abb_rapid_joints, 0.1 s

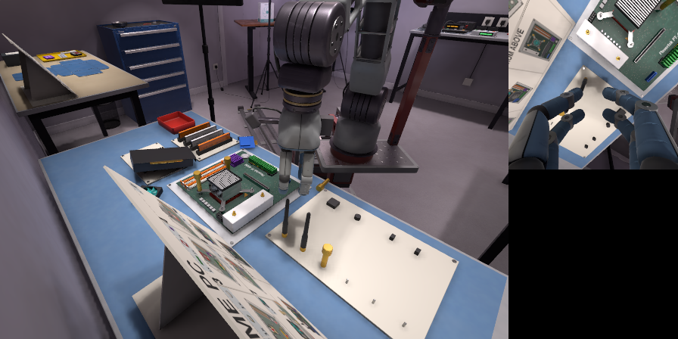R joints 33 20 93 0 67 154, 777 -296 136, 0 0 -100, -99 12 0, 28, tips 19 -22 147, 18 22 146, -18 22 146, -18 -22 147. Torso joints 260. Base. Camera 1159 -365 439, -81 -1 -59, -1 100 -1
MoveAbsJ [32.9,20.2,93.1,0.1,66.6,153.8], vmax, fine, tool0;
g_MoveTo 27.8;
Set_thumb [18.7,-22.3,146.6];
Set_index [18.4,21.6,146.2];
Set_middle [-18.4,22.0,146.4];
Set_ring [-18.4,-21.6,146.6];
Set_torso [260.1];
Set_base [0.0,0.0,0.0];

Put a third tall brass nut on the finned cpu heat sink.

MoveAbsJ [27.3,23.0,88.8,0.4,68.2,156.4], vmax, fine, tool0;
Set_thumb [18.8,-22.4,146.6];
Set_index [18.4,21.5,146.0];
Set_middle [-18.4,21.8,146.5];
Set_ring [-18.4,-21.8,146.3];
